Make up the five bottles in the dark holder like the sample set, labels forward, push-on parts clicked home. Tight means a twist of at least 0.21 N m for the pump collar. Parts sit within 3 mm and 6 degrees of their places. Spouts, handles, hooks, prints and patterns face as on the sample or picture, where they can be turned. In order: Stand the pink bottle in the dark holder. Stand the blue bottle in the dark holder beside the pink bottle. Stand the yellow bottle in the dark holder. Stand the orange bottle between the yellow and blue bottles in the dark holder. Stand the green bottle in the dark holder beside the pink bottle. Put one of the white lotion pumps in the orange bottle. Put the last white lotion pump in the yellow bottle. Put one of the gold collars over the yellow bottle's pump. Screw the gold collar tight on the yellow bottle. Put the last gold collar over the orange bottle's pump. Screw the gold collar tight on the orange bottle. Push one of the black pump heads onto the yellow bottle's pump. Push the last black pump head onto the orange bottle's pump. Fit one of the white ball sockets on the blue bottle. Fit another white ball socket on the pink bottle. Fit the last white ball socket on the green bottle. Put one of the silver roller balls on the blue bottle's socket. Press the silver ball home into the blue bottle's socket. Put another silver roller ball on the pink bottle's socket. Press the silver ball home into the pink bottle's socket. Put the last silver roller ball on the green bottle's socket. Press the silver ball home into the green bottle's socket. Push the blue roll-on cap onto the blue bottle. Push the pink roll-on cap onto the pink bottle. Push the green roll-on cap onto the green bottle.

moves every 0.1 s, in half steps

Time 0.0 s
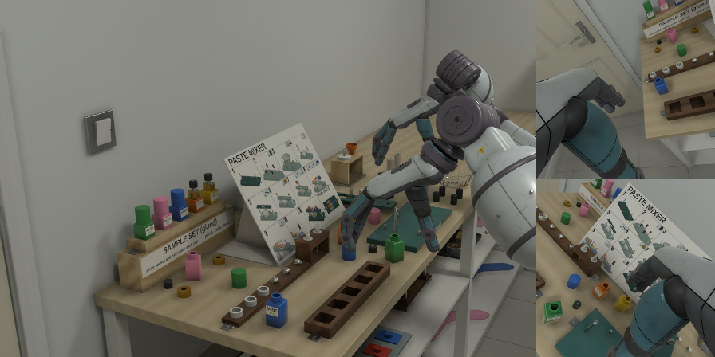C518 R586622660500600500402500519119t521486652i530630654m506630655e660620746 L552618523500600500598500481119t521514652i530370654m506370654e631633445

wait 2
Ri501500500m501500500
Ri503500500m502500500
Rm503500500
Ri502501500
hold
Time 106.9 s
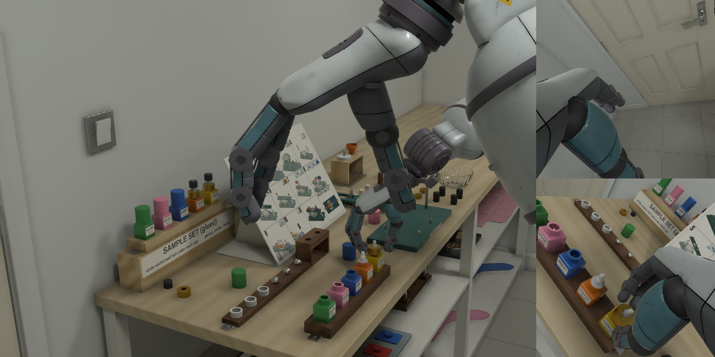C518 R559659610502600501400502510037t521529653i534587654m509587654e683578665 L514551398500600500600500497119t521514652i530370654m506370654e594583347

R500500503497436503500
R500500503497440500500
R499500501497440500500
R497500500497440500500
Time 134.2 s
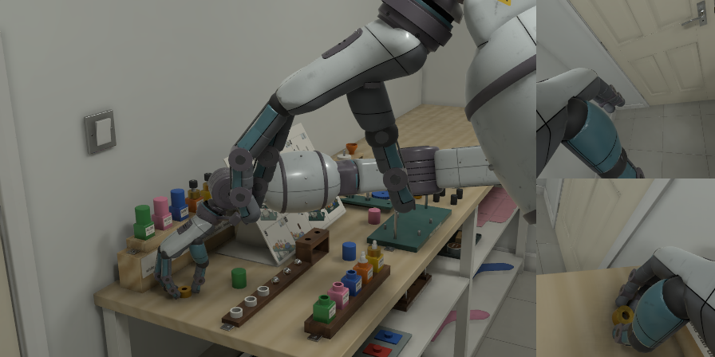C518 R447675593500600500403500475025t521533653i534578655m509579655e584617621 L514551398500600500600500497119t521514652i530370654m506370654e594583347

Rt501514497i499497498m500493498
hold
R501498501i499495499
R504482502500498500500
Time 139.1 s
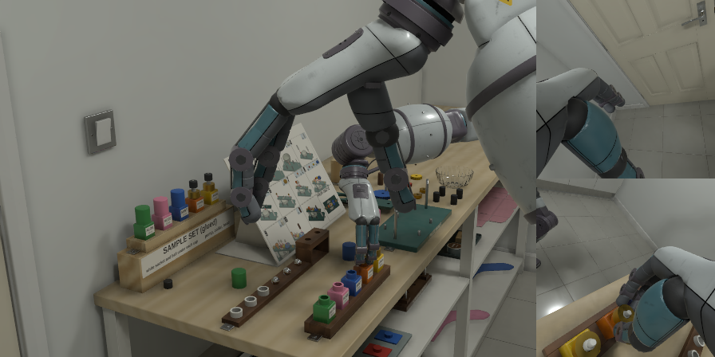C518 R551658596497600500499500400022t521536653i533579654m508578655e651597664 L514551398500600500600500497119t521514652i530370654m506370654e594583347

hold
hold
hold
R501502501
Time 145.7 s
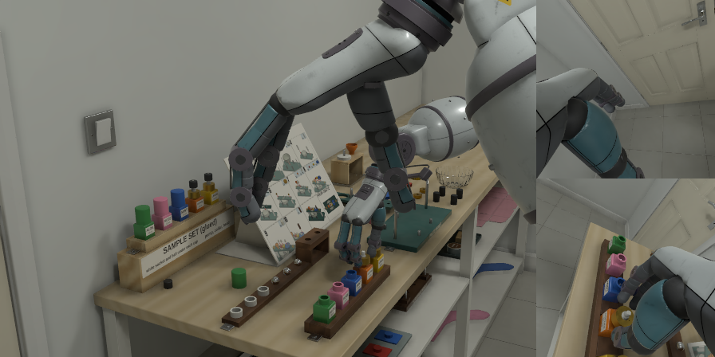C518 R550658596500600501429501430037t521529653i534586654m509587655e667586666 L514551398500600500600500497119t521514652i530370654m506370654e594582347

R499500501499424499500
R499500499500414497500e431542492
R499500499500402497500
R496498498500388497500
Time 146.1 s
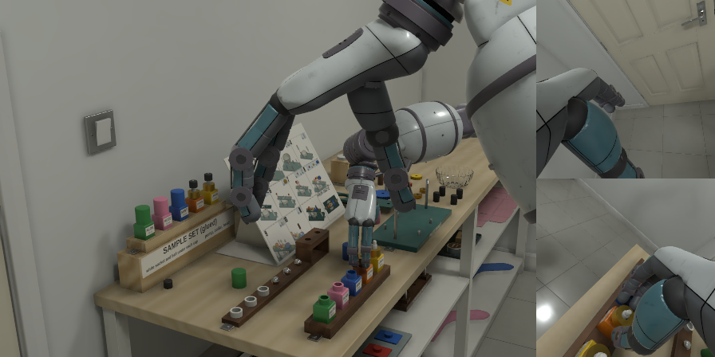C518 R550658596500600500479500402037t521529653i534586654m509587655e654594665 L514551398500600500600500497119t521514652i530370654m506370654e594583347

R497500497500384497500t500501500i500499500m500499500
R497500497500386497500t500505500i500496500m500495500
R499498499501390499500i500495500e393540459
R499498499503410497500t500505500i500495500m500495500
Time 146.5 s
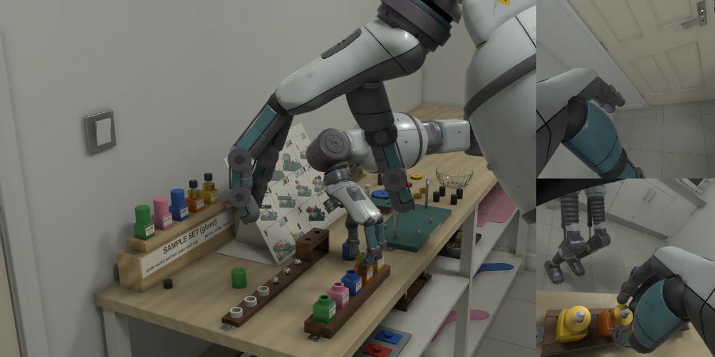C518 R550658596499600499548499412032t521532653i534584655m509584655e633605658 L514551398500600500600500497119t521514652i530370654m506370654e594583347

R499498499503436497500t500504500i500495500m500495500
R501500499503466497500t500499500i500501500m500495500
R500500500i500501500m500495500
R501500501503516497500m500495500
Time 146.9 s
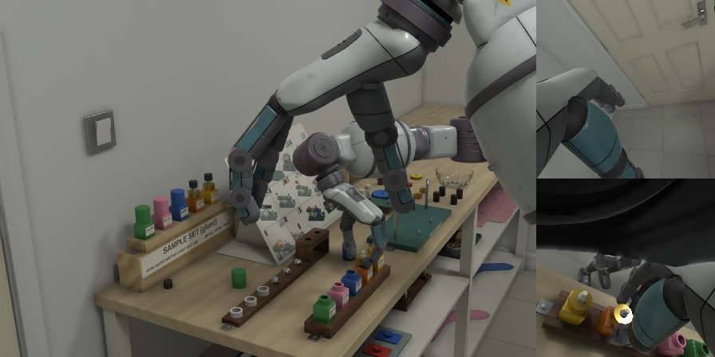C518 R550658596500600499578500437027t521533653i534582655m509577655e626607655 L514551398500600500600500497119t521514652i530370654m506370654e594582347

R500502500501540499500t501507499i500496499m500498499
R501500501500572500500t501513498i499493499m500497498
R501500501500596500500t502518496i499491498m500495497e587466537
R503500503500610500500t503518495i498490498m499493497
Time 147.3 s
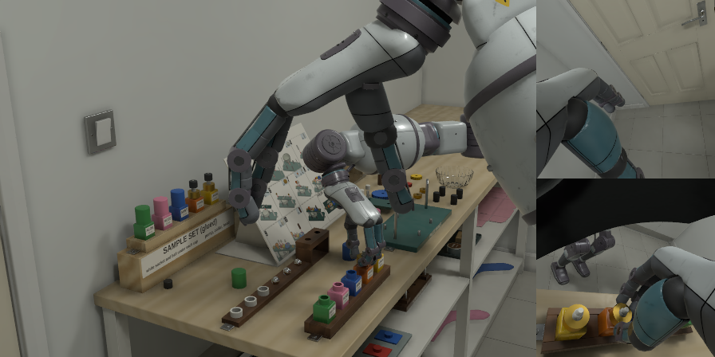C518 R549658596501600501543500409022t520536653i534581655m509575654e636604659 L514551398500600500600500497119t521514652i530370654m506370654e594583347

R503500503499614501500t504519494i498488496m499492496
R503500503498612504500t504521493i498487496m499491496
R503500503498608504500i498486496m500493497
R503500500498596504500
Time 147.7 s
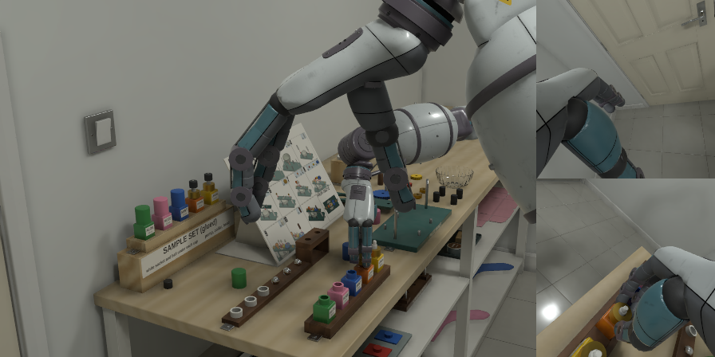C518 R550658596502600501467502406019t520538652i534581655m508573653e656593665 L514551398500600500600500497119t521514652i530370654m506370654e594583347

R501500499497584503500
R501500499497574503500
R501500499499570501500
R503502497500568503500
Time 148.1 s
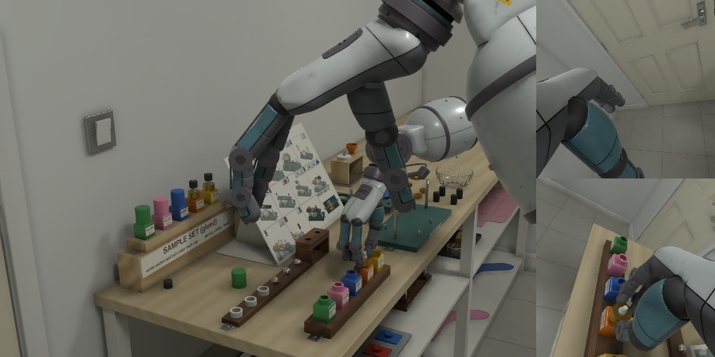C518 R550658596501600500422501437019t521538652i534582655m508573653e667586666 L514551398500600500600500497119t521514652i530370654m506370654e594583347

R503502497501566501500
R503502497501566501500
R500502497500568500500
R500502497499572501500
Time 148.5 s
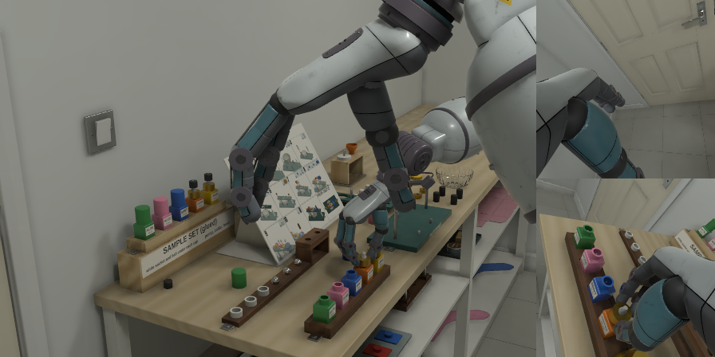C518 R550658596501600500402501479019t521538652i534582655m508573653e669584666 L514551398500600500600500497119t521514652i530370654m506370654e594583347

R500502497500574503500t504520494i497485495m500495498
R499500496501582501500
R499500496500592500500e425554492
R497500494500600500500
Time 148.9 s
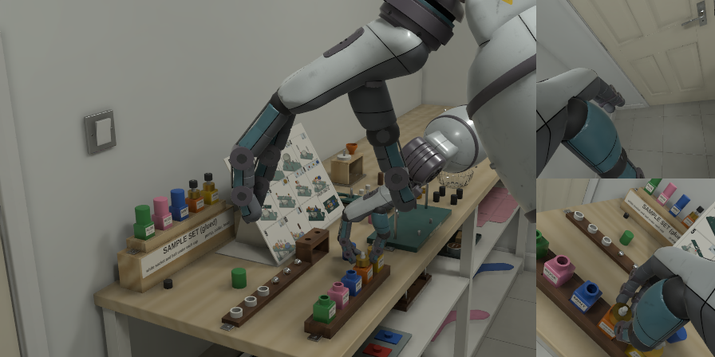C518 R551659596500600499406501535019t521537652i534581655m508572652e661591666 L514551398500600500600500497119t521514652i530370654m506370654e594583347

R496500496501604499500
R496500496501596499500
R496500496503574500500e404552468
R497500494503546500500m500496499
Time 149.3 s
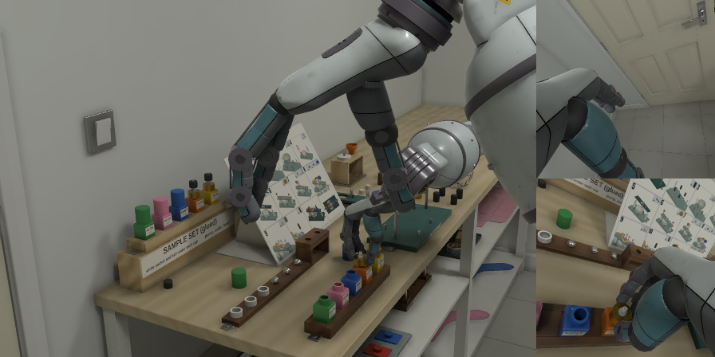C518 R550658596500600499442501582019t521537652i534581655m508572652e641604661 L514551398500600500600500497119t521514652i530370654m506370654e594583347

R499500496501520499500
hold
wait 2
Rt502510497i499492498m500498499
Rt500499500i500499500m500499500
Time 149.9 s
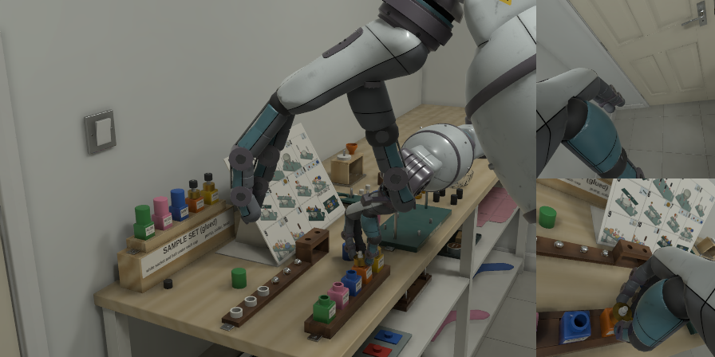C518 R550658596500600500454500589020t521537652i534582655m508573653e637605659 L514551398500600500600500497119t521514652i530370654m506370654e594583347

Ri500501500m500501500
hold
Rt500499500i500501500m500502500
hold
Rt500495500i499504500m500506501
Rt501494500i499506499m501513501
Rm501515501
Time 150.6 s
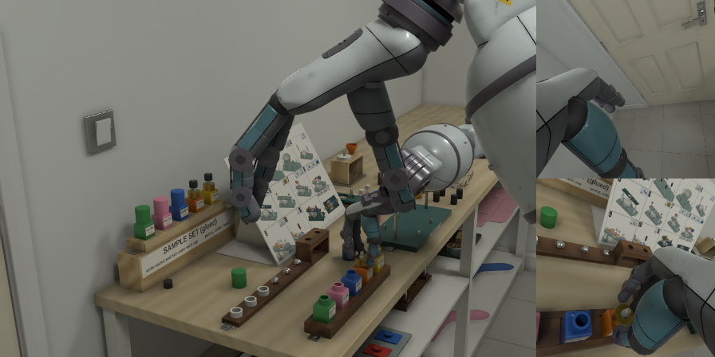C518 R550658596500600500454500589035t521531653i533588654m508583654e637606659 L514551398500600500600500497119t521514652i530370654m506370654e594583347

Ri500501500m501508501
R499500501500490500500t500499501i500498501m501501501
R499500501500470500500i500497500
R501500501500442500500
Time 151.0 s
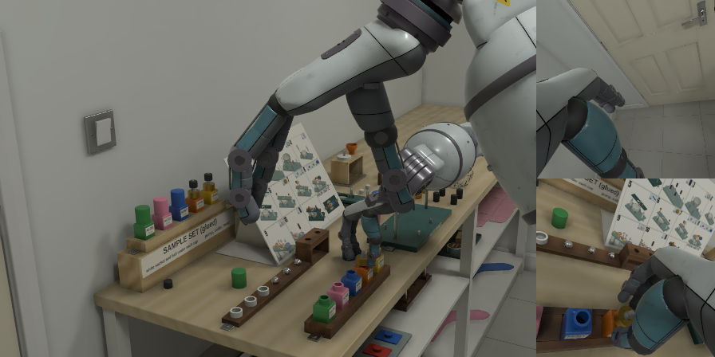C518 R550659596501600500442500581038t521529653i533587655m509587655e640604660 L514551398500600500600500497119t521514652i530370654m506370654e594583347

R504500502500414500500
R503500503499398501500
R501498501499396501500
R501498501496402501500
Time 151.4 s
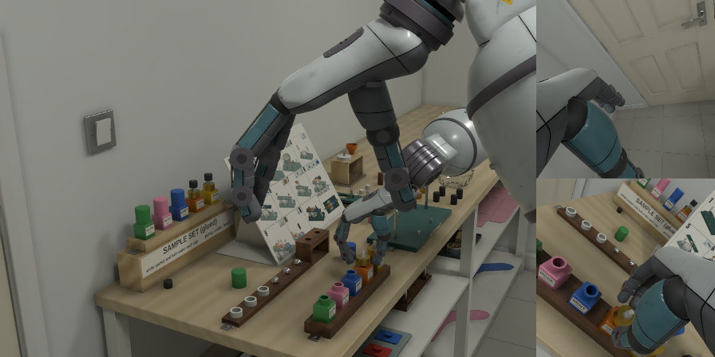C518 R550659596501600502403501526038t521529654i533587654m509587655e659592665 L514551398500600500600500497119t521514652i530370654m506370654e594583347

R499498501496412501500
R498498504496422501500
R499498501496428501500
R500498503497432500500
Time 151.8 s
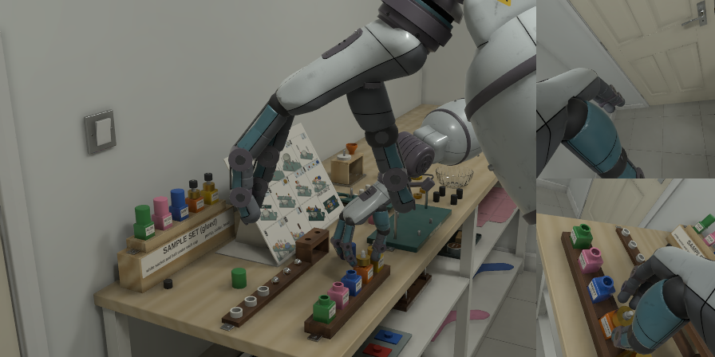C518 R550659596501600501404501472038t521529654i533587654m509587655e669585666 L514551398500600500600500497119t521514652i530370654m506370654e594583347

R499500501499434501500
R497500500499434501500
R497500500497432500500
R497498500497430500500
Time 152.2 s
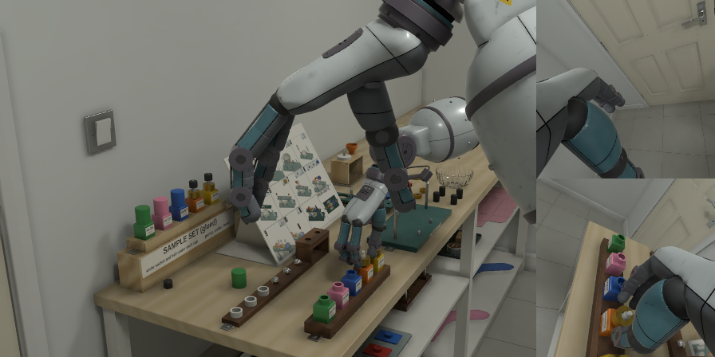C518 R550659596500600501427501431038t521529654i533587654m509587655e668586666 L514551398500600500600500497119t521514652i530370654m506370654e594583347

R497500500497430500500
R497500500499424499500
R499500499500412497500e423544489
R499500499500400497500
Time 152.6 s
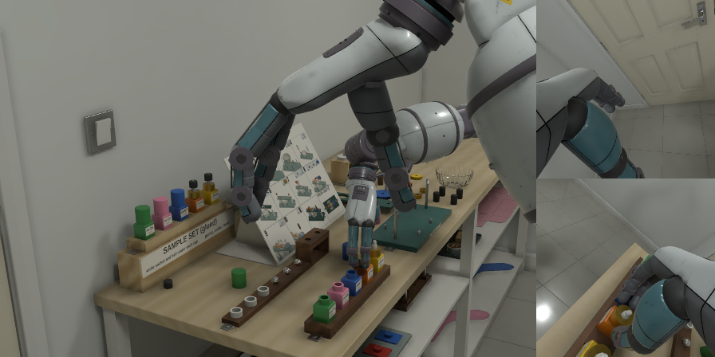C518 R550659596500600500476500403037t521529654i533587654m509587655e658593665 L514551398500600500600500497119t521514652i530370654m506370654e594583347

R496498498500390497500
R499500499500386497500t500503500i500499500m500498500
R497500497500386497500t500506500i500496500m500495500e387548462
R499500496503394497500t500506500m500495500
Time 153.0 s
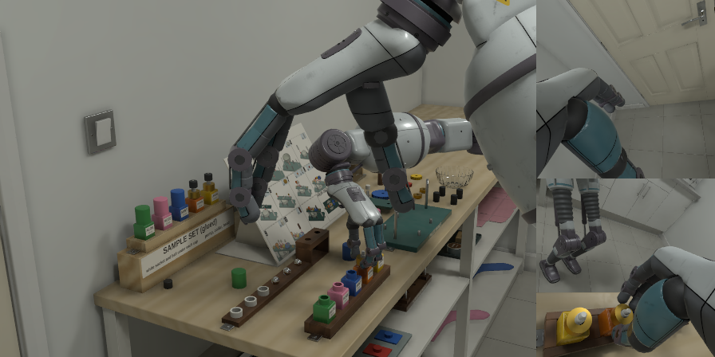C518 R550659596499600499551499414031t521533654i533584654m509584655e637603660 L514551398500600500600500497119t521514652i530370654m506370654e594583347

R499498496503416497500t500505500i500496500m500495500
R500498497503442497500t500505500i500496500m500495500
R500498500503470497500t500500499i500501500m500495500
R501500501503494497500m500495500
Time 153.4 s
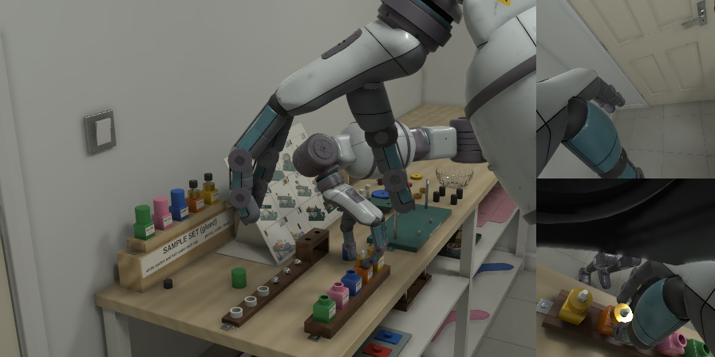C518 R549658596500600500578500437026t521535654i534583655m509578655e626607655 L514551398500600500600500497119t521514652i530370654m506370654e594583347

R501500501501522499500t500503499i500499500m500499500
R501500501501546499500t501513498i500494499m499497498
R501500501500576500500t502519496i499491498m499494497
R501500501500600500500t502521494i499489497m499491496e591460539
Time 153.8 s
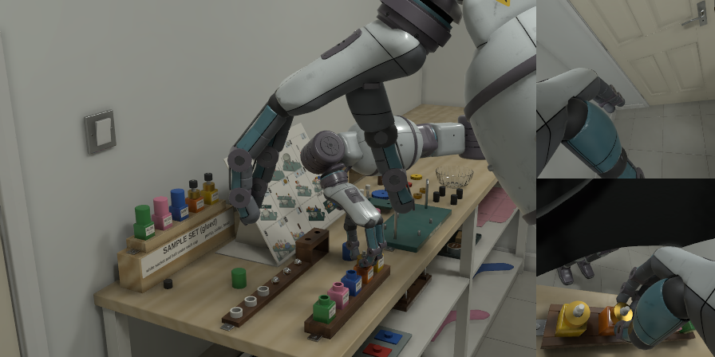C518 R549659596501600501548500412021t520538653i534583655m509577654e632606657 L514551398500600500600500497119t521514652i530370654m506370654e594583347

R503500503499612501500t504522493i498488497m500491496
R503500500499614501500t504522493i498487496m500491496
R503500500497610503500
R503500500497606503500m500492497
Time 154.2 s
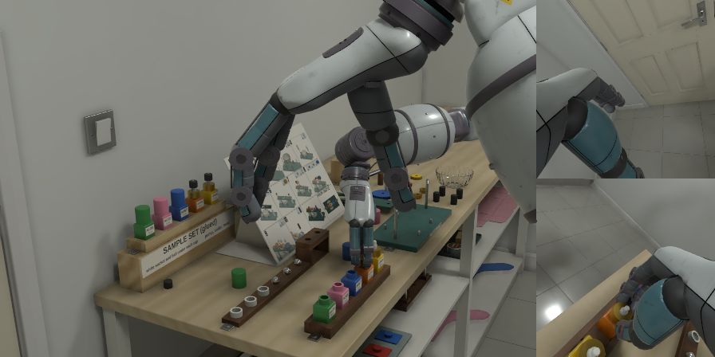C518 R550659596502600501481501402019t520539653i534582654m509575653e652596664 L514551398500600500600500497119t521514652i530370654m506370654e594583347

R503500500498594504500
R501500499498582504500
R500500497497574503500
R502500496499570501500t506522493
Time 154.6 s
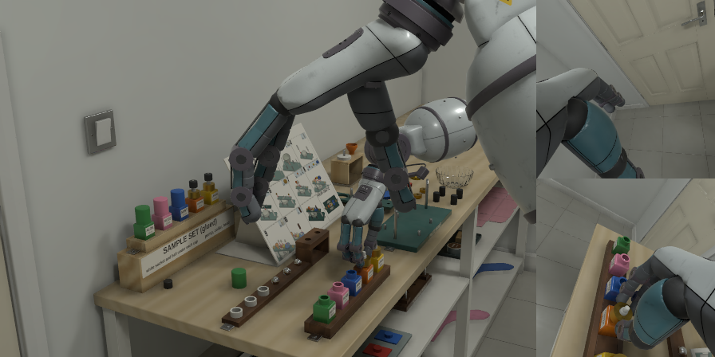C518 R550659597501600500424501434019t519539653i535582654m509575654e666587666 L514551398500600500600500497119t521514652i530370654m506370654e594583347

R502502496499568501500
R502502496500566503500
R502502496500566503500
R502502496500568500500
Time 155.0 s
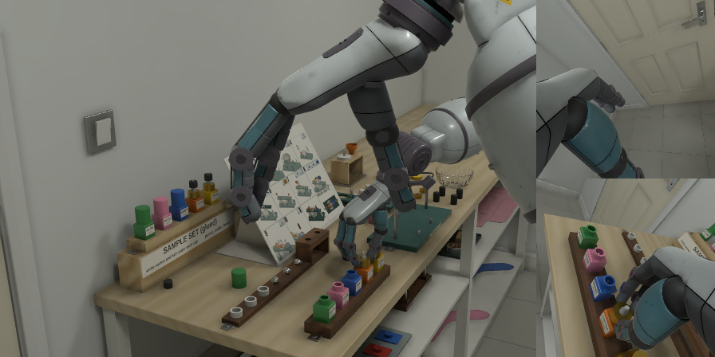C518 R550659596501600500403501476019t520539653i535582654m509575653e670584666 L514551398500600500600500497119t521514652i530370654m506370654e594583347

R500502497500570500500
R499502496500574503500
R499502496500584503500
R499502496500594500500e421556490
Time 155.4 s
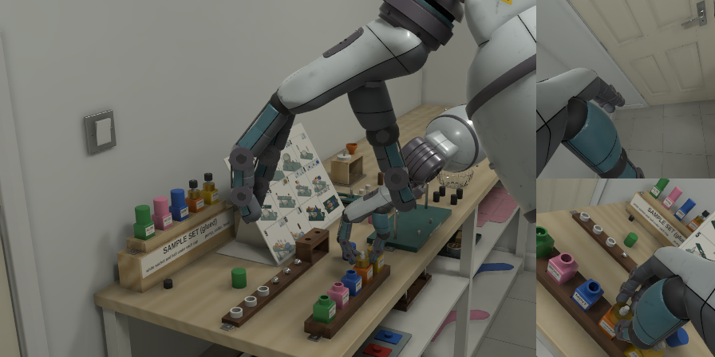C518 R551659596500600499405501530019t521539653i535582654m509575653e664589666 L514551398500600500600500497119t521514652i530370654m506370654e594583347

R496502496501602499500
R495500494503606500500t506522493i497486496m500493497
R496502496503592500500e388568469
R496502496503568500500t505520494i497487497m500494498
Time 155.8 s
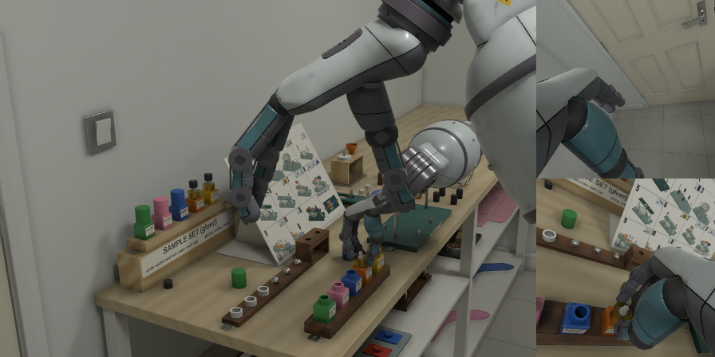C518 R550659596500600499444500583020t521539653i534582655m509575653e644602662 L514551398500600500600500497119t521514652i530370654m506370654e594583347

R497502497501540499500t502509498i499494499m500497499
Rt499500500i501500500m500500501
R499502499t500499500m500501500
Ri500500499
Rt500499500i499501500m500501500
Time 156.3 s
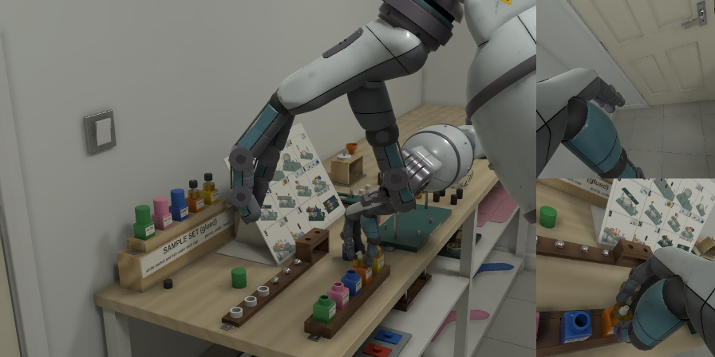C518 R550659596500600500454500589023t520537653i535584655m509577654e637606659 L514551398500600500600500497119t521514652i530370654m506370654e594583347

Rt500498500i499502500m500502500
Rt500493500i500506500m500508500
Rt501493500i500506500m500511500
Ri500503500
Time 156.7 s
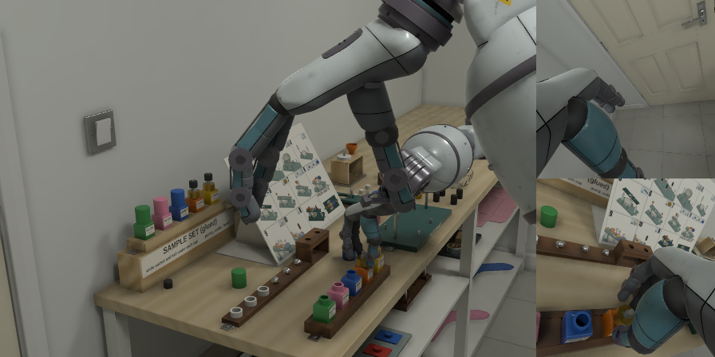C518 R550659596500600500454500589037t521530653i534590655m509586654e637606659 L514551398500600500600500497119t521514652i530370654m506370654e594583347

Ri499500500m500503501
R500500500500486500500i499498500
R500500500500466500500i500497500
R501500501500436500500
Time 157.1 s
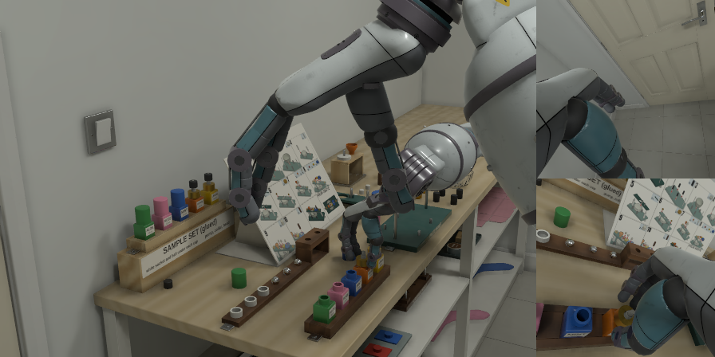C518 R550659596501600500445500583038t521529653i534588655m509587655e640604660 L514551398500600500600500497119t521514652i530370654m506370654e594583347

R501500501500410500500
R503498503499396501500
R503498503497396503500
R500496503497404503500
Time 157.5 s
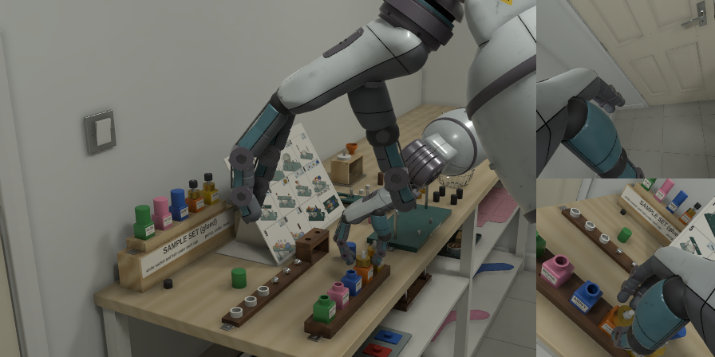C518 R550659596501600501403501523037t521529653i534587655m509587655e660592665 L514551398500600500600500497119t521514652i530370654m506370654e594583347

R499498501496414501500
R499500501496424501500
R500500503497428500500
R500500503497432500500
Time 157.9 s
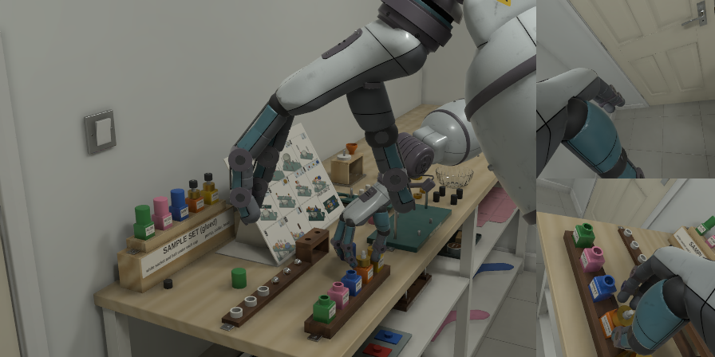C518 R550659596501600501403501475037t521529653i534587655m509587655e669585666 L514551398500600500600500497119t521514652i530370654m506370654e594583347

R499498501497434500500
R497498500497434500500
R497498500497432500500
R497500500497430500500
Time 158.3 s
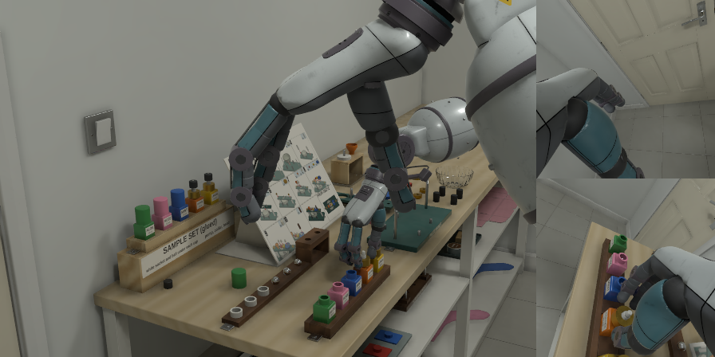C518 R550659596500600501429501430037t521529653i534587655m509587655e667586666 L514551398500600500600500497119t521514652i530370654m506370654e594583347

R497500500497428500500
R499500499499422499500e444538494
R499500499500410497500
R499500499500398497500e402552481
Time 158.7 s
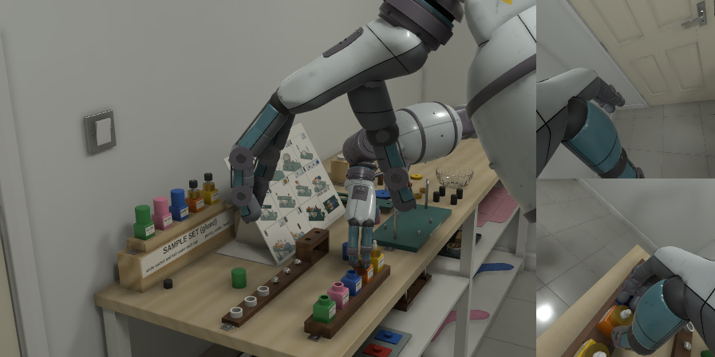C518 R550659596500600500471500404037t521529653i534587655m509587655e657593665 L514551398500600500600500497119t521514652i530370654m506370654e594583347

R497502497500390497500
R496500498501386499500t500502500i500497500m500497500
R497500497501386499500t500504500i500495500m500495500
R499498499502398496500t500504500i500495500m500495500e399536459
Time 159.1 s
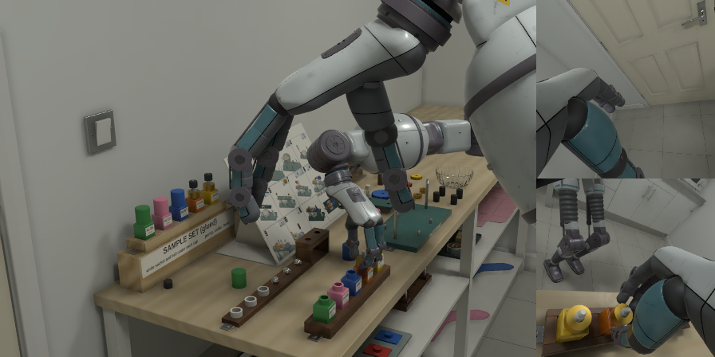C518 R550659596499600499555500416031t521532653i534583655m509583655e636604659 L514551398500600500600500497119t521514652i530370654m506370654e594583347

R500498497502422496500t500504500i500494500m500495500
R499498499503448497500t500504500i500494500m500495500
R501500499503474497500t500499500i499499500m500495500
R500500500m500495500
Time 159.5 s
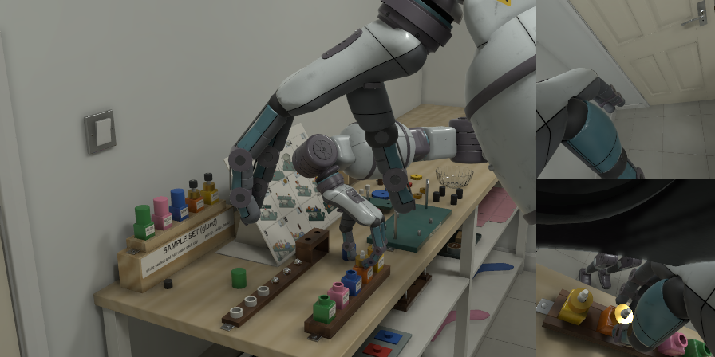C518 R550659596500600500578499437026t521533653i534581655m509578655e625608654 L514551398500600500600500497119t521514652i530370654m506370654e594583347

Rm500495500
Rt500505499i500496499m500499499
Rt501513497i500492498m500497498
Rt502520495i499490497m500494496
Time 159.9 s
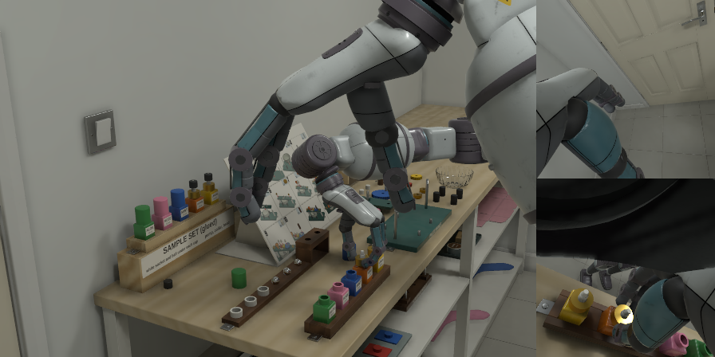C518 R550659596501600500578499437023t521534653i534579655m509576654e625608654 L514551398500600500600500497119t521514652i530370654m506370654e594583347

Rt501517496
R500500500500516500500
R500500500500538500500m500494498
R501500501500568500500t502517496m500493498
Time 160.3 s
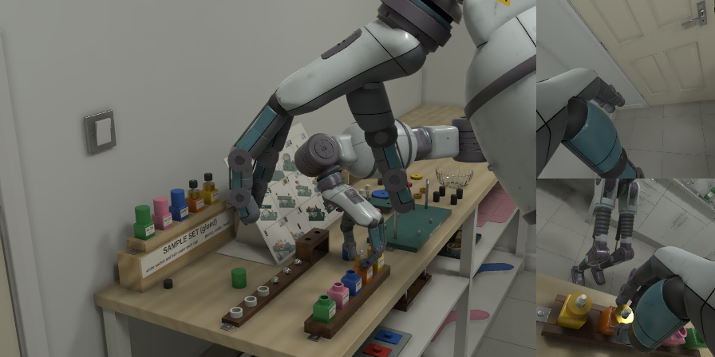C518 R549659596501600500566500425022t520534653i534578654m509576654e627607655 L514551398500600500600500497119t521514652i530370654m506370654e594583347

R503500503501594501500
R503500503500610503500t503520495i498490498m499492497e608450542
R504500502497614503500t504522494i498489497m499490496
R503500500497612503500t504523493i498488496
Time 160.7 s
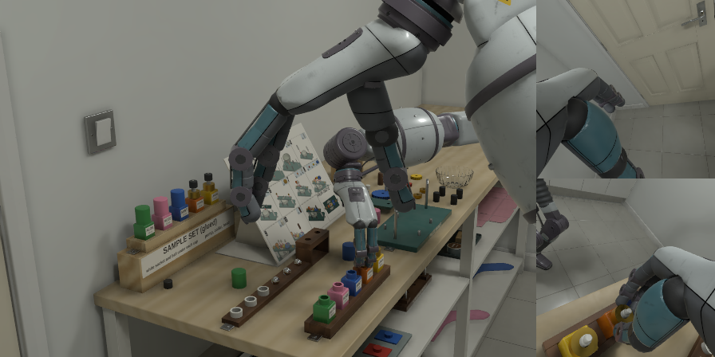C518 R550659596501600501496501400022t521535653i534579655m509576654e646599663 L514551398500600500600500497119t521514652i530370654m506370654e594583347

R501500501497608503500
R501500499497596503500
R501498499497584503500
R501498499498574504500
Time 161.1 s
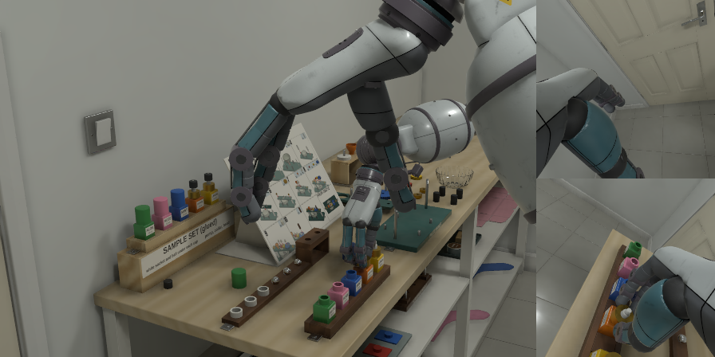C518 R550659596502600500436502423022t521535653i534579655m508575654e663589666 L514551398500600500600500497119t521514652i530370654m506370654e594583347

R501500499498572504500
R501500499500568503500
R502500496500566503500
R500500497500566503500
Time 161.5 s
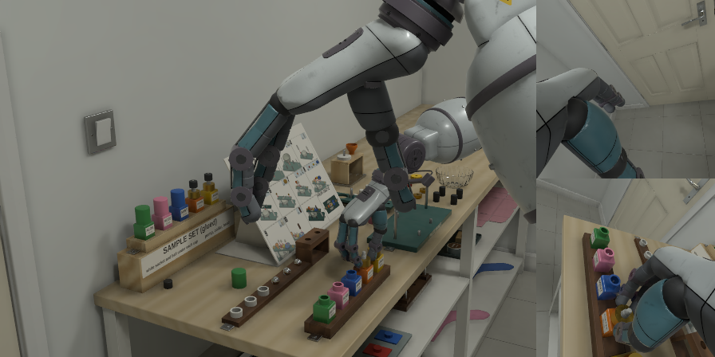C518 R550659596501600500408501461022t521535653i534579655m508576654e669585666 L514551398500600500600500497119t521514652i530370654m506370654e594583347

R500500497500568503500
R500500497500570500500
R500500497501572501500
R499502499501580501500
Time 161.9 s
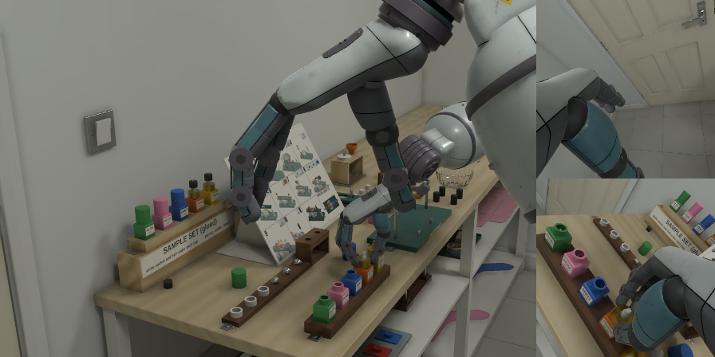C518 R551659596501600500400501510022t521535653i534579655m508576654e667587666 L514551398500600500600500497119t521514652i530370654m506370654e594583347

R499502499501590501500
R497502497501600501500e406566485
R497502497503606500500
R496500496503598500500
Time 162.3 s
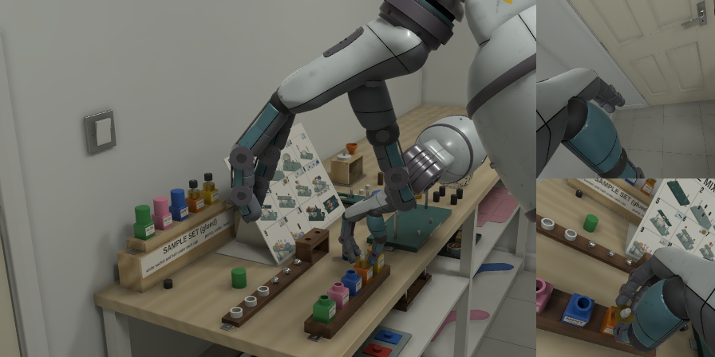C518 R550659596500600499430501572022t521535653i534579655m508576654e651598664 L514551398500600500600500497119t521514652i530370654m506370654e594582347

R499502496503576497500e407560471
R500500497503548497500t502513497i499493498m500494498
R500500497503522497500t500501500i500499500m500499500
Rt500499500i500501500m500501500
